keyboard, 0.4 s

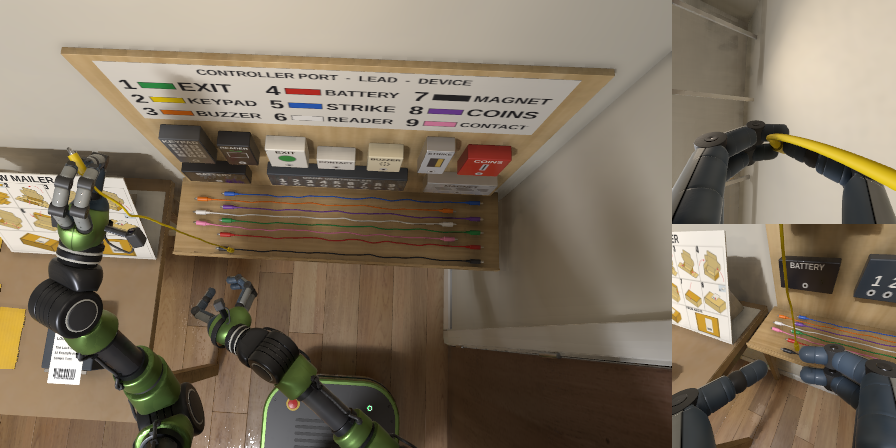R -272 1091 110, -32 53 79, 93 0 38, 30, tips 0 -24 129, 12 23 130, -12 23 130. L -325 582 213, 35 -79 51, 1 55 84, 0, tips 0 7 126, 12 -4 129, -12 -12 131. Base. Camera 1268, -2 98 22, 100 2 0

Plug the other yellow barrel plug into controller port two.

R> x1 L> d1 r87 s5 i1 q3 l2
